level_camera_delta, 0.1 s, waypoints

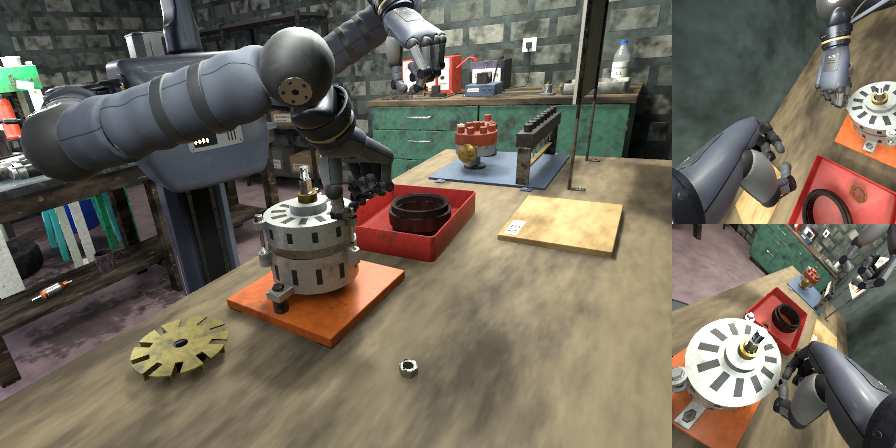R 3 203 529, 0 100 0, 51 0 86, 0, tips 17 35 107, 18 58 108, 7 43 74, -9 40 66, -21 39 60. L 113 72 708, 0 100 -1, -39 1 92, 6, tips 18 -32 106, 18 -62 108, 7 -44 74, -10 -40 66, -21 -39 60. Camera 345, -3 37 93, 100 9 0

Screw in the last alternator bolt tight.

R499500498500588500499t501509494i502490494m500500497r500500497l500500497 L499500500500501500499t500500500i500500501m500500500r500500499l500500500
